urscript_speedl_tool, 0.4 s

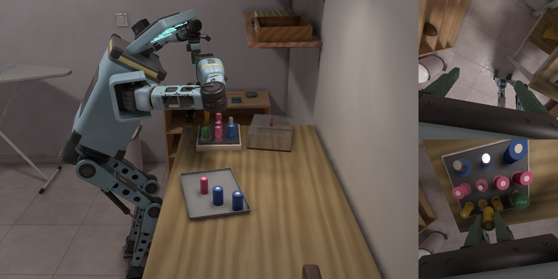R -32 662 1785, 0 100 0, -1 0 -100, 22. L -95 584 2244, 1 100 0, 22 0 -98, 110. Base. Camera 828, -1 42 91, 100 3 0

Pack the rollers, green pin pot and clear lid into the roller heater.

speedl(in_tool([-0.008, -0.042, 0.016, 0.00, 0.00, 0.00]), a=5) # right
rq_move(255) # right
speedl(in_tool([0.000, 0.000, 0.000, 0.00, 0.00, 0.00]), a=5) # left
rq_move(0) # left
set_base([0.000, 0.000, 0.000])
